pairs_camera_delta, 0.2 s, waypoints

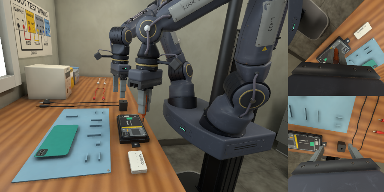R -107 -17 664, -8 96 28, -45 -28 85, 80. L 0 39 484, -7 96 27, -59 18 -79, 14. Camera 1085, 7 -96 -27

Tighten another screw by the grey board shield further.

R: position x=+0 y=+0 z=+0 | L: position x=+1 y=+1 z=-3 rotation rx=+2.0 ry=-25.6 rz=-7.2 grip=-13
